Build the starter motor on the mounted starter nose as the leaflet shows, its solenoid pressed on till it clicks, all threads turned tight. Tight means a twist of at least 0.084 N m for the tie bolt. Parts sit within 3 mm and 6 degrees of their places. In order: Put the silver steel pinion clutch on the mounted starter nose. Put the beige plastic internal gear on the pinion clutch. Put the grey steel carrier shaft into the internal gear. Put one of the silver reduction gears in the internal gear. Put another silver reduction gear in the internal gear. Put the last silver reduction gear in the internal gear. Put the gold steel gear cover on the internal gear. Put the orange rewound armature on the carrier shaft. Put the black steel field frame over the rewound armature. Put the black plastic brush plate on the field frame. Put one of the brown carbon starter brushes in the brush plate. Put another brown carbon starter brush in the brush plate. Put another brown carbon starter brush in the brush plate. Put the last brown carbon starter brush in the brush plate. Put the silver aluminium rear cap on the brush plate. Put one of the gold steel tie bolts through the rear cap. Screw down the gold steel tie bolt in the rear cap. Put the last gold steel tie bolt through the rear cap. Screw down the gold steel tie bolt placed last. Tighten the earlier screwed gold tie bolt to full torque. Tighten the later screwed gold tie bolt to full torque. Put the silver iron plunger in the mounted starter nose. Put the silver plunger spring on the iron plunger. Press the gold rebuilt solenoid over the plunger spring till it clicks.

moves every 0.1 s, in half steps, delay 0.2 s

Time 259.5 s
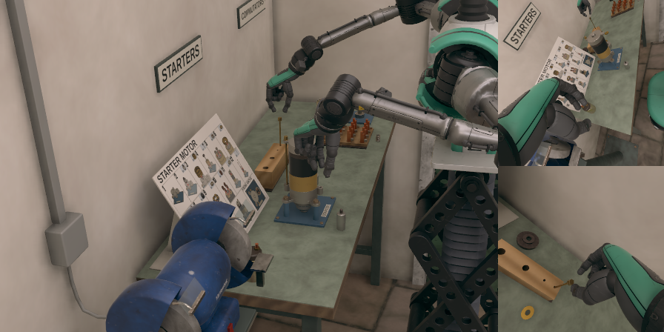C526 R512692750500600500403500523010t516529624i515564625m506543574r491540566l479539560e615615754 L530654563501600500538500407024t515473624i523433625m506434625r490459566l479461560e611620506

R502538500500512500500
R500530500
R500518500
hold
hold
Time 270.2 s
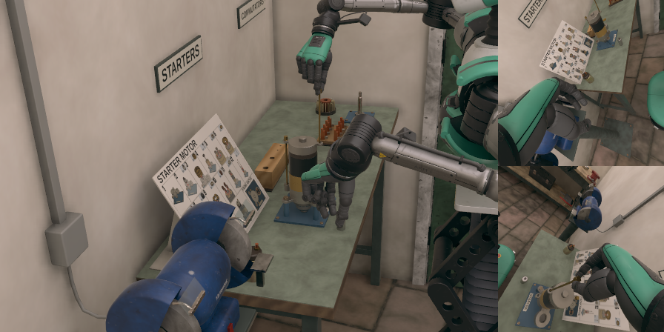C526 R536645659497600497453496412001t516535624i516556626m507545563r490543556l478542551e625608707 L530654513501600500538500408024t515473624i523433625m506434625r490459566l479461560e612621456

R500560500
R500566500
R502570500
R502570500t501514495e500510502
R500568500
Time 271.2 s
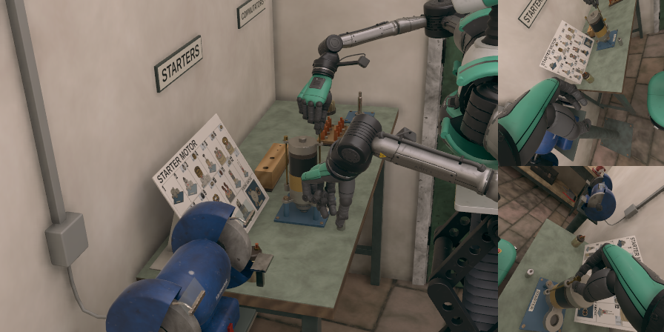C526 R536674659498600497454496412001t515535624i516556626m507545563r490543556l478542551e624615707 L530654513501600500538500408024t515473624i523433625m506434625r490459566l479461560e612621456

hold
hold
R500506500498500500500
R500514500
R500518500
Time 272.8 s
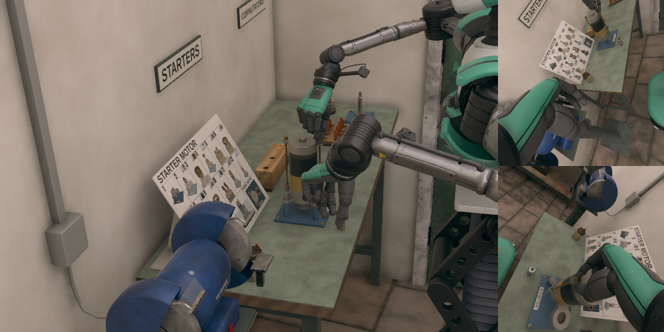C526 R536679659500600500440500420001t514535624i516556626m507545563r490543556l478542551e626616707 L530654513501600500538500408024t515473624i523433625m506434625r490459566l479461560e612621456

R502500500500576500500
R502500500500578500500t505514496
R502500500500580500500
R500500500500580500500
R500500498500578500500
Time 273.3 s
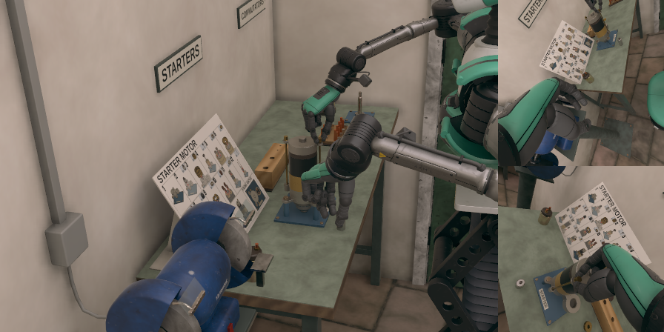C526 R536679659501600500403501475000t514535624i516556626m507545563r490543556l478542551e631615708 L530654513501600500538500408024t515473624i523433625m506434625r490459566l479461560e612620456

R502500498502578500500e449498493
R500500498502580500500
R500500498502580500500
R500500498500580498500e421496480
R500500498500578498500
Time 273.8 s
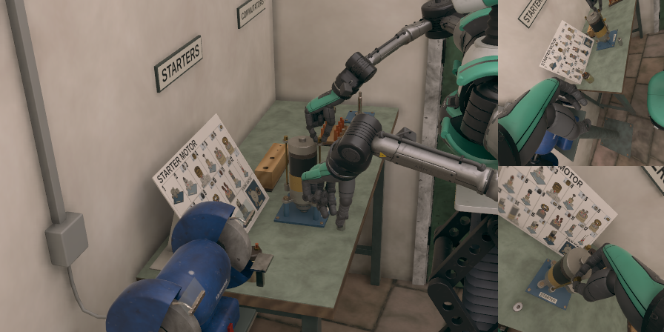C526 R536679659500600500411500545000t514535624i516556626m507545563r490543556l478542551e618615706 L531654513501600500538500408024t515473624i523433625m506434625r490459566l479461560e612621456

R500500498502578498500
R500500498502580498500
R500500498502580498500
R500500498500576498500e435498461
R500500498500568498500e448478467
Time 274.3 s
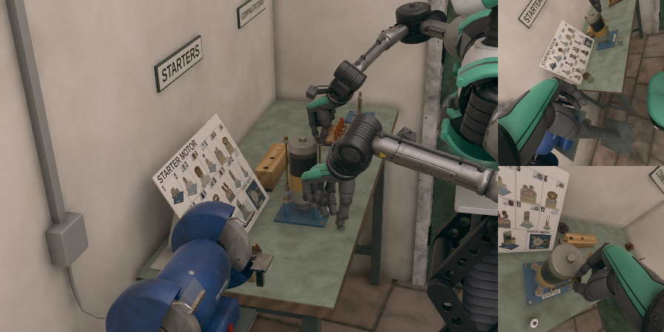C526 R536679660499600500462500593000t514535624i516556626m507545563r490543556l478542551e599617698 L531654513500600500538500408024t515473624i523433625m506434625r490459566l479461560e612621456

R500500498500556498500e456474468
R500500498502538498500e469480477
R500500498500524498500
hold
Rt505514495
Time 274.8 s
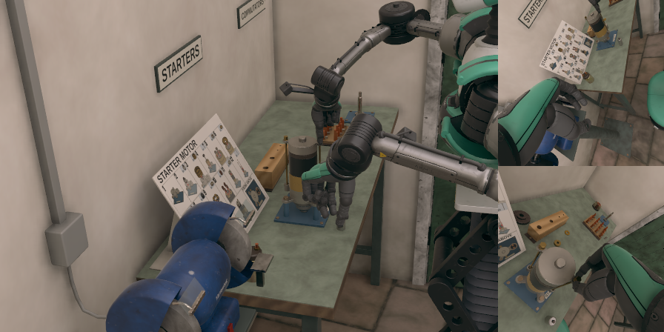C526 R536679659499600501511499599000t514535624i516556626m507545563r490543556l478542551e590612692 L531654513500600500538500408024t515473624i523433625m506434625r490459566l479461560e612621456

hold
hold
R498500500500496500500t504511496i502489496e498486496
R498500500500492500500t501504499i501496499e500480498
R498500500500488500500t499500500i500501500e502480502
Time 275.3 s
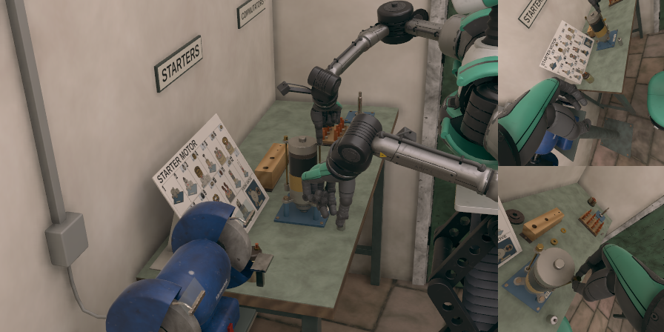C526 R537679659500600501514499599000t516536624i516556626m507545563r490543556l478542551e590611692 L531654513500600500538500408024t515473624i523433625m506434625r490459566l479461560e612620456

R498500500500484500500t500499500i500501500
R500500500500476500500t500498500i500502500e513488509
R500498500500462500500t500497500i500502500
R500500500500442500500t500497500i499503500
R500500500500422500500t500498500
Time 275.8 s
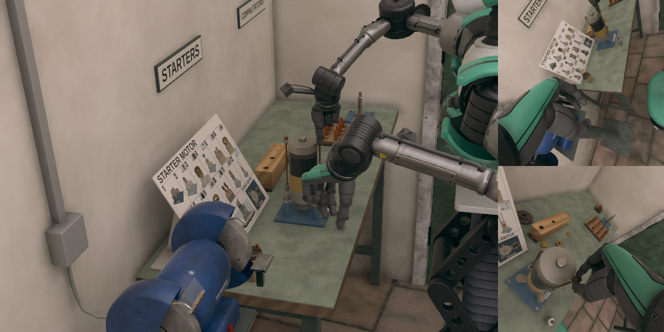C526 R536679659500600501497499600004t515533624i516559626m507545563r490543556l478542551e593607694 L530654513501600500538500408024t515473624i523433625m506434625r490459566l479461560e612620456

R500500500500408500500t500500499i499502500
R498498500498400500500t500501500
R496500500498396500500i500503500
R496502500500396500500
R500502500500396500500e593508522
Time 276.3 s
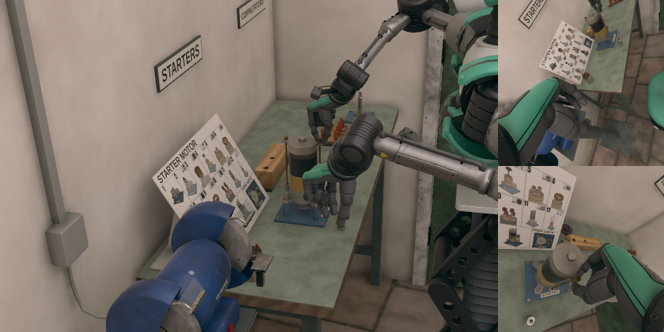C526 R536679659501600500428500569007t515532624i515561626m507545563r490543556l478542551e613608704 L531654513500600500538500408024t515473624i523433625m506434625r490459566l479461560e612620456

R502500500498398500500
R502500500498406500500
R500502500498414500500
R498502502498420500500m500500501
R498500502498422500500
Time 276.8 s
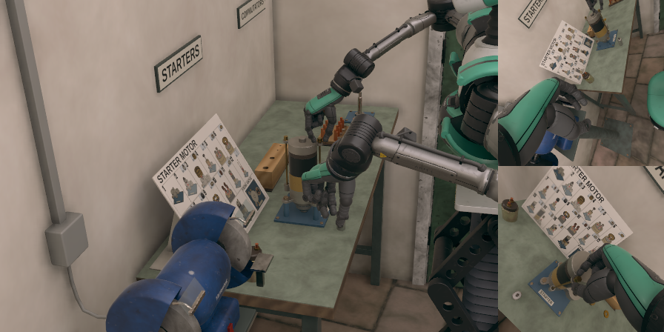C526 R536679659501600501401501486007t515532624i516562626m507545563r490543556l478542551e629610707 L531654513500600500538500408024t515473624i523433625m506434625r490459566l479461560e612621456

R498500502500422500500i499500500
R498500500500418502500e470520497 Le500500502
R500500498498410500500m500499503r500499502l500500502
R502500498498402500500m500499504r500498506l500499503
R500498498498398500500m500497505r500498506l501498506
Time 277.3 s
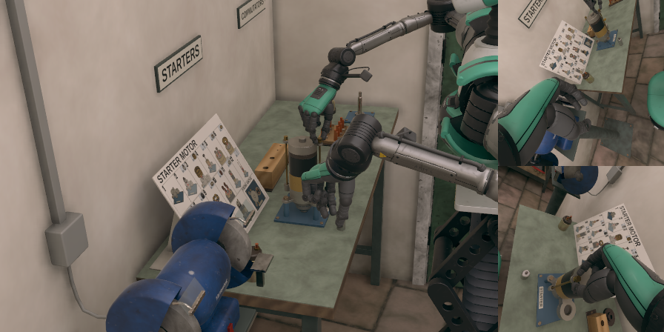C526 R536679659501600501436501423007t515532624i515563626m507545563r490543556l478542551e624613707 L531654513500600500538500408024t515473624i523433625m506434625r490459566l479461560e612621456

R500498498500396500500m500498505r500499503l500499503
R500498498500396500500m500498504r500500502l501498503
R500500500500398500500m500500502r500500502l501499503
R502500500500406500500m500500502l501499504e424498462
R502500500502418500500m500500502r500500502l500500502
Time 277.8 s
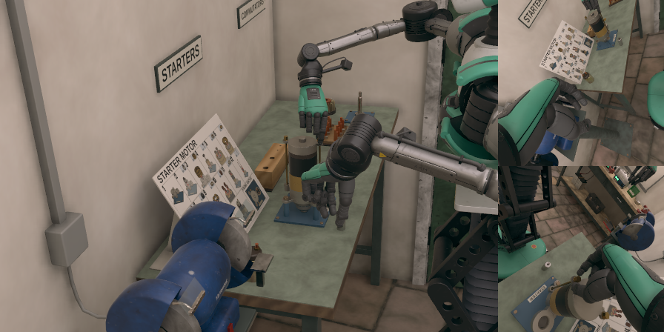C526 R536679659500600500523500403005t515532624i515563626m507542570r490541562l479539556e603616700 L530654513501600500538500408024t515473624i523433625m506434625r490459566l479461560e612621456

R500498502504434500500r500500502l500500501e452486469
R500500502502454500500m499501502
R500500502502472500500l500500501
R500502500502484500500
Rm500501501
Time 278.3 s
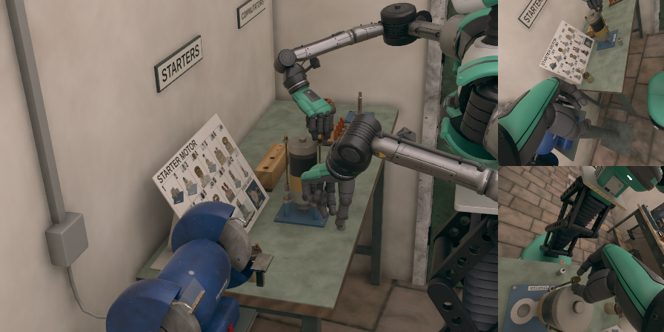C526 R536679659501600500575500433006t515532624i515562626m506542573r490541565l479539559e592614693 L530654513501600500538500408024t515473624i523433625m506434625r490459566l479461560e612620456

R500498500r500499501
hold
hold
R500500500500496500500t500505500i501494500
R500500500500492500500
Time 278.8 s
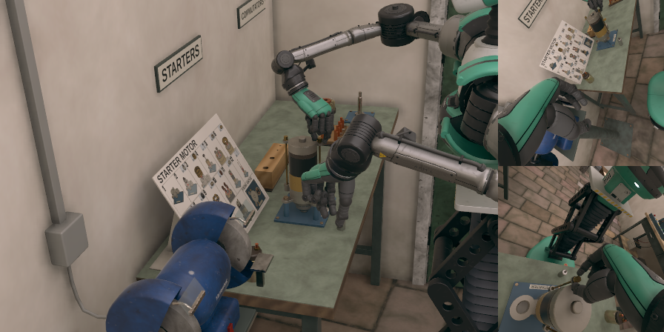C526 R536679659501600501578500437006t515532624i515562626m506543574r490540566l479539560e591614693 L530654513501600500538500408024t515473624i523433625m506434625r490459566l479461560e612620456

R500500500500492500500i501494500
R500500500500498500500t500501500
R502500500500506500500t501506498i501493498m500500499r500500499l500500499
R502500502500516500500t501511496i502488495m500500497r500500497l501500497
R500500502500530500500t501515495i502485494e517494512
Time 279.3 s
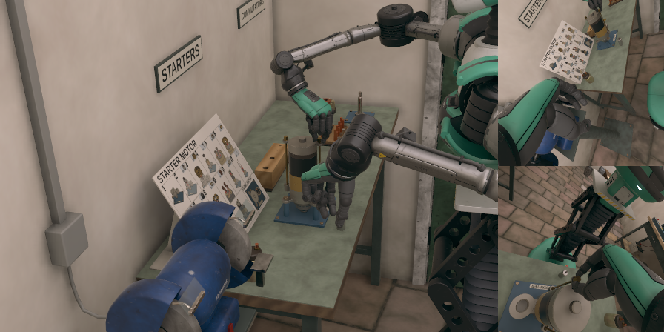C526 R536679659501600501579500439001t515535625i516557626m506543574r490540566l478539560e591614693 L530654513501600500538500408024t515473624i523433625m506434625r490459566l479461560e612620456

R500500502500546500500t502515495i502487495m500500497r500500497l501501497
R500498500500562500500i502486495m500500497r500500497l501501497
R502500500500572500500m500500497r500500497
R502500500500576500500m500500497r500500497l500500498e562498534
R500500500498578500500t503515495m500500497r500500497l500500498
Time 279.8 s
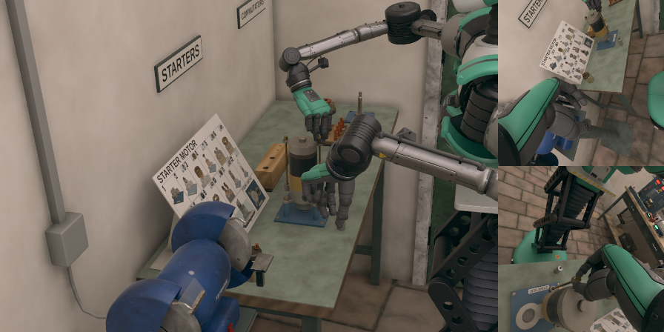C526 R536679659501600501544500410000t514536624i516556625m506544569r490540561l479540555e600614698 L530654513501600500538500408024t515473624i523433625m506434625r490459566l479461560e612620456

R500500500498578502500
R502500500500578502500m500500497r500501497l500501498
R502500500500578500500e567492521
R500500500500578500500m500500497
R500500500500578500500
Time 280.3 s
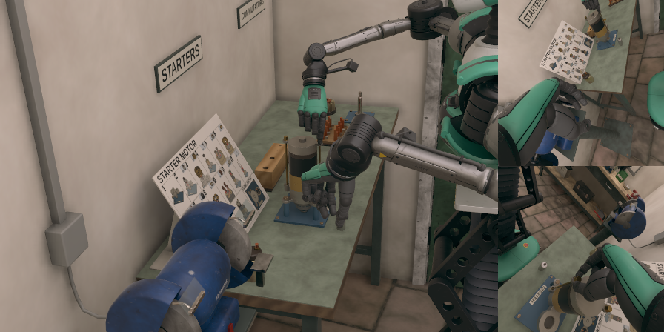C526 R536679659501600501475501403000t514536624i516556626m506544565r490540557l479540552e617613705 L531654513501600500538500408024t515473624i523433625m506434625r490459566l479461560e612620456

R500500500500578500500t504515495m500501498r499501499l500501499
R502500500500578500500
R500500500500578502500
R500500500500578500500r500502499e522494502
R500500498500578500500
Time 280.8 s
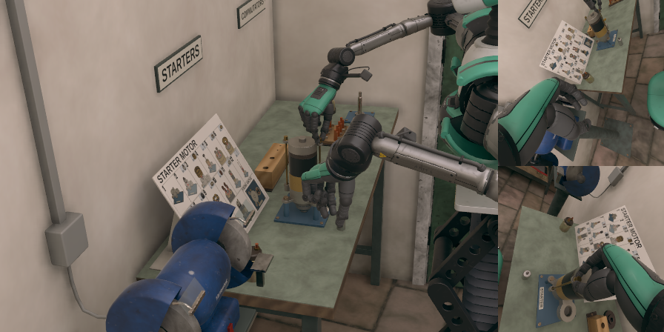C526 R536679659501600500417501444000t514536624i516556626m506545563r490541556l478542551e629613708 L530654513501600500538500408024t515473624i523433625m506434625r490459566l479461560e612621456

R500500498500578500500
R500500498500578500500
R500500500502578500500e462494498
R500500500502578500500
R500500498502580500500
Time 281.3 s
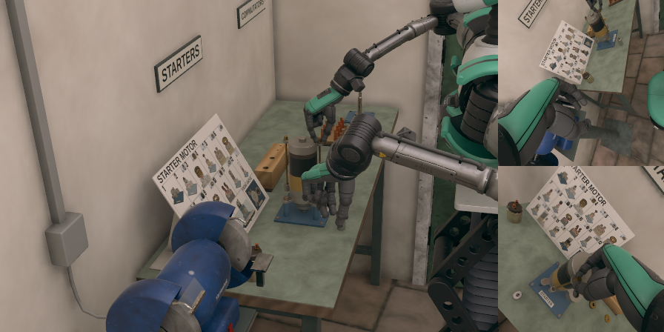C526 R536679659500600499401500511000t514536624i516556626m506545563r490543556l478542551e627612707 L531654513501600500538500408024t515473624i523433625m506434625r490459566l479461560e612620456

R500500498502580498500e422490484
R498500500502578498500
R498500500502578498500
R500500500502580498500e418500467
R500500500502580498500
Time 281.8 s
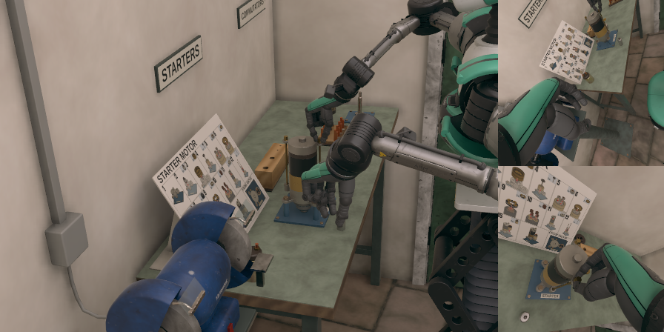C526 R536679659499600499432500573000t514536624i516556626m506545563r490543556l478542551e609611703 L531654513500600500538500408024t515473624i523433625m506434625r490459566l479461560e612620456

R500500500502580498500
R500500500502578498500e440508466
R500500500502568498500e450500469
R500500500502556496500e459488470
R500498500500538496500t505515495i502487495e469482475
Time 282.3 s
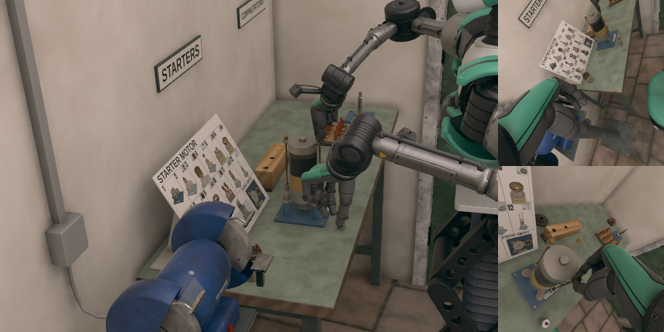C526 R536679659499600500494499600000t514536624i516556626m506545563r490543556l478542551e594612695 L531654513501600500538500408024t515473624i523433625m506434625r490459566l479461560e612621456

R500498500500524498500
hold
hold
hold
R500500500500496500500t503511496i502490496
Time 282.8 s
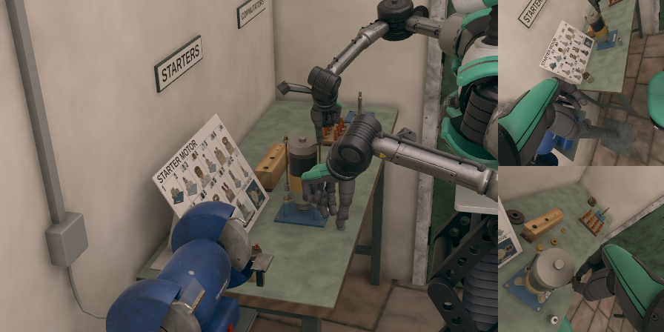C526 R536679659500600501514499599000t515536624i516556626m506545563r490543556l478542551e590610692 L531654513501600500538500408024t515473624i523433625m506434625r490459566l479461560e612621456

R500500500500492500500t501504499i501497499
R500500500500488500500t500499500i500501500
R500500500500484500500t500498500
R500500500500474500500t500498500i499501500e511488505
R500500500500460500500t500498500i499502500
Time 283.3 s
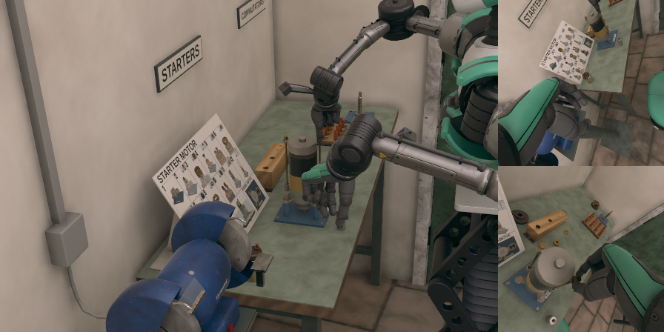C526 R536679659500600501505499600003t515534624i516558626m506545563r490543556l478542551e591609693 L531654513501600500538500408024t515473624i523433625m506434625r490459566l479461560e612621456

R500498500500440500500t500497500i499503500
R500498500500420500500t500498500
R500500500500406500500i500502500m500500501r500499501l500500501e573490538
R498500500500396500500i500503500
R500500500500392500500i500502500m500500502r500499502
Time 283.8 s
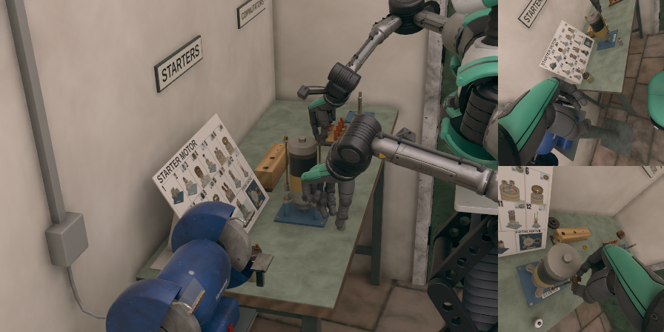C526 R536679659500600500448500585007t515531624i515561626m506545563r490543556l478542551e603606699 L531654513501600500538500408024t515473624i523433625m506434625r490459566l479461560e612621456

R500500500498392500500r500500501l500499501e602512531
R500500500498396500500r500500501
R502502500498400500500m500499501
R502504502498410500500i500499500m500498504r500498503l501498503
R500502500498418500500
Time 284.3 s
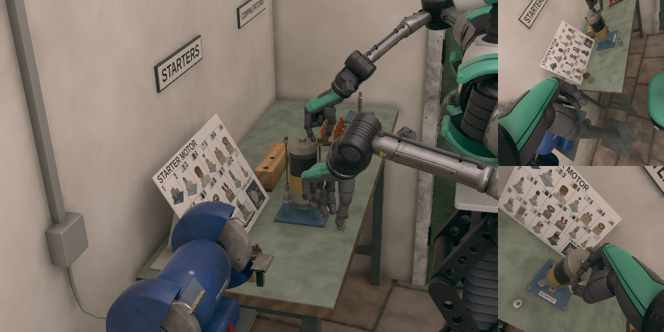C526 R536679659501600501400501506008t515531624i515563626m506545565r490542558l478541553e626609707 L531654513500600500538500408024t515473624i523433625m506434625r490459566l479461560e612620456

R498502500498422500500m500499503r500498503
R498502502500424500500m500500502r500500502l500500502
R498500502500424502500
R500500500500418500500m500501502r500501501e472524497 Le500500502
R500500500498406500500r500501501
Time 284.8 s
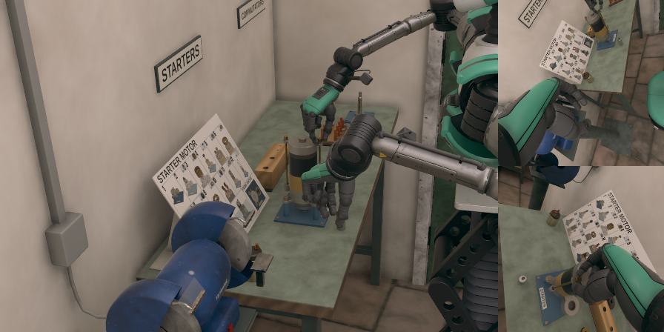C526 R536679659501600501421501439006t515531624i516562626m507543569r490540562l478539556e628610707 L530654513501600500538500408024t515473624i523433625m506434625r490459566l479461560e612620456

R500500500498396500500m500500502r500500502l501500502
R498496498498392500500m500500502
R500498496500390500500m500500502r500500502
R500498498500390500500m500500502r500500502l500500501
R502500500502394500500m500500502l500500501
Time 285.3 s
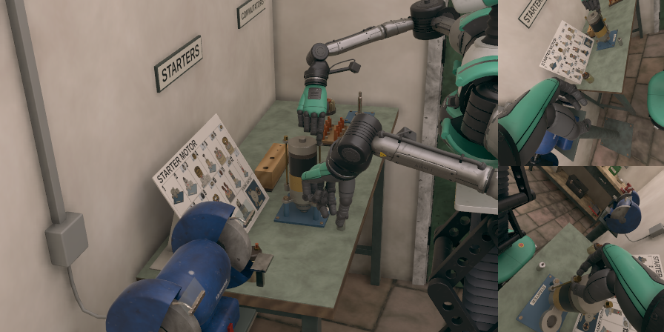C526 R536679659501600500501500400006t515531624i516562626m507543572r490540564l479539558e611615703 L530654513501600500538500408024t515473624i523433625m506434625r490459566l479461560e612620456

R502500500502400500500e421498458
R500500500502410500500e429484457
R500500502502428500500
R500500502502446500500
R500500502502464500500
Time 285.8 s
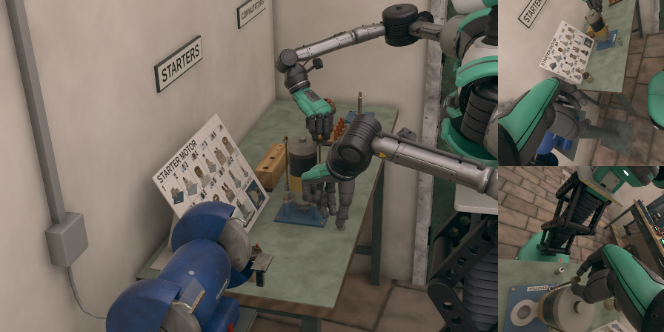C526 R536679659500600500575500434006t515531624i516562626m507543574r490540565l479539559e592614694 L530654513501600500538500408024t515473624i523433625m506434625r490459566l479461560e612620456

R500500502502480500500
R502500502502492500500
R500500500
hold
hold
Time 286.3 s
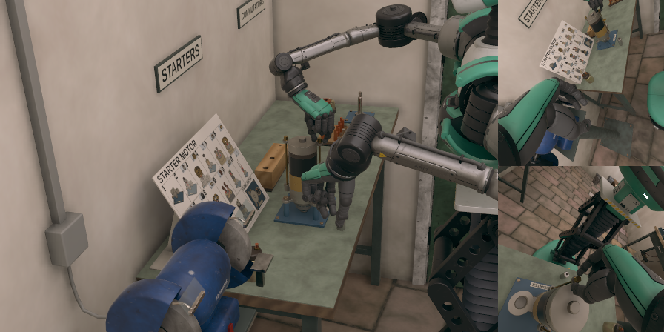C526 R536679659500600501586500449006t515531624i516562626m507543574r490540565l479539559e589614692 L530654513501600500538500408024t515473624i523433625m506434625r490459566l479461560e612620456

R500498500500504500500t500504500i500495500
R500500500500508500500t500505500i501494500
R502500500i501494500
R502500500500504500500t500504500
R500500500500508500500t501505499i501494498
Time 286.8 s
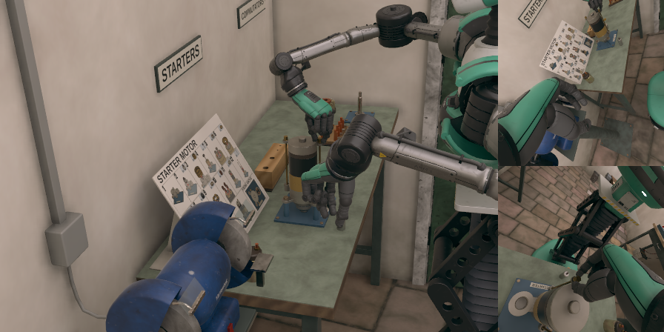C526 R536679659500600501584500446002t515534625i516558626m507543574r490540565l479539559e590614692 L530654513501600500538500408024t515473624i523433625m506434625r490459566l479461560e612620456

R500500502500516498500t501510497i501489496m500500497r500500498l500501498
R502500502500530498500t501515495i502485494r500500497l501500497e517496512
R502500502500546500500m500500497
R500500500500562502500t503515495i503485495m500500497r500500497l501501498
R500500500500572500500m500500497r500500497l501500498e554500532
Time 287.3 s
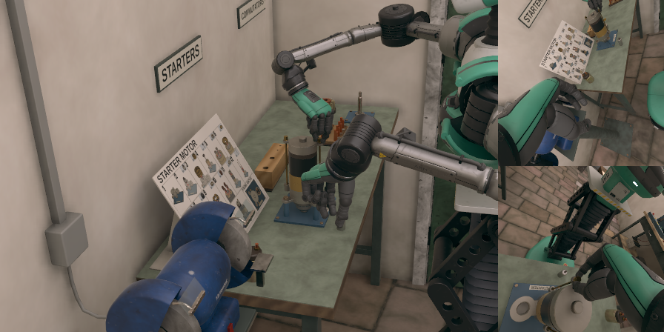C526 R537679659501600501570500429000t513535624i516556626m507543571r490540563l479539557e593614694 L530654513501600500538500408024t515473624i523433625m506434625r490459566l479461560e612620456

R500500500500578500500m500500497l500500498
R500500500500578500500t504515495m500500497r500500497l500500498
R502500502498578500500e570496531
R502500502498580502500t505515495i501485494m500500497r499501497l500501498 Le500508500
R502500500500580502500
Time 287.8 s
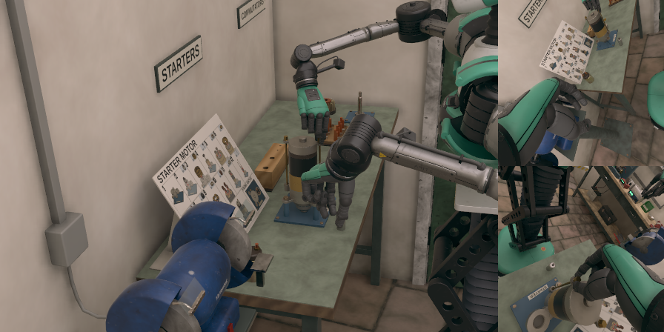C526 R536679659502600501508500400000t513536624i518556626m507543567r491540559l479540554e608614703 L530654513501600500538500408024t515473624i523433625m506434625r490459566l479461560e612620456

R502500500500578500500
R502500500500578500500t505515495m500501498r500501499l500501499
R500500500500580500500e553490510
R502500500500580502500
R502500500500578502500i503486495m500501499r500501499l500501499
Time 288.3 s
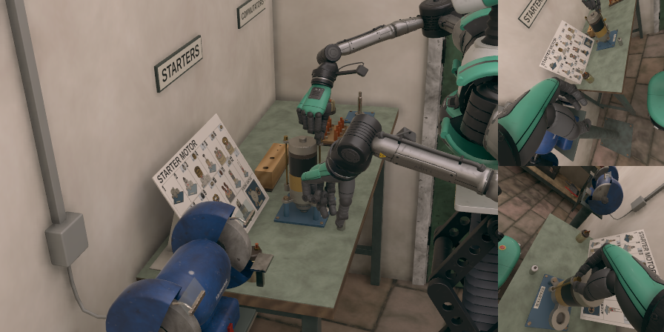C526 R536679659502600500440501420000t514535624i516556626m507544564r490542557l478541552e625613707 L530654513501600500538500408024t515473624i523433625m506434625r490459566l479461560e612621456

R502500500500578500500
R502500498502578500500
R502500498502578500500
R500500498502580500500
R500500498502580500500t506515495i501485494r500501500e464494498
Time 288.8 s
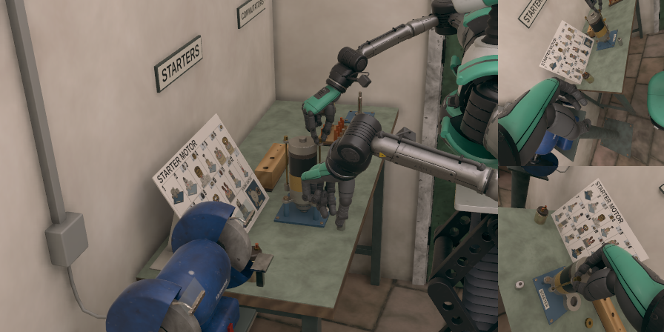C526 R536679659501600500402501480000t514536624i518556626m507545563r490542556l478542551e631612708 L530654513501600500538500408024t515473624i523433625m506434625r490459566l479461560e612620456

R500500498502580500500
R500500498502580500500
R500500498502580500500e426492486
R500500498502580500500
R500500498502580498500
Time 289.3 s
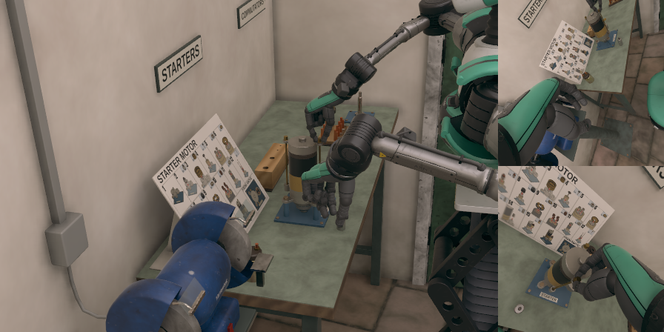C526 R536679659500600499414500550000t514536624i517556626m507545563r490543556l478542551e618611706 L531654513501600500538500408024t515473624i523433625m506434625r490459566l479461560e612620456

R500500498502580498500t507515495e416496467
R500500498502578498500
R500500498502578498500
R498500498502578498500
R498500498502570498500e446502466
